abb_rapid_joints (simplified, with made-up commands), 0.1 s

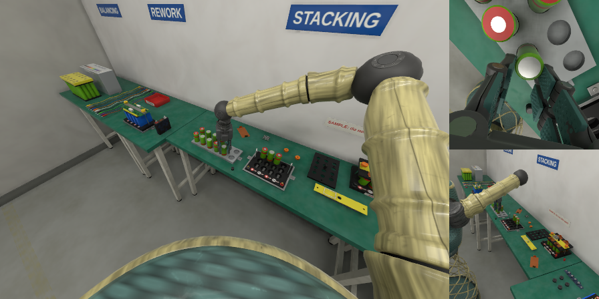R joints 112 11 59 96 -70 -63 60, 710 113 76, 1 0 -100, 24 -97 0, 31. Torso joints 592. Camera 131 13 644, 70 12 -70, 17 -99 0
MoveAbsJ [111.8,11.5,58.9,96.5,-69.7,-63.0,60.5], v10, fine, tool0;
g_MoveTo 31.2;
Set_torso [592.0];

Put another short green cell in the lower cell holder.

MoveAbsJ [112.5,11.7,59.1,96.8,-69.1,-63.3,60.4], v30, fine, tool0;
g_MoveTo 22.2;
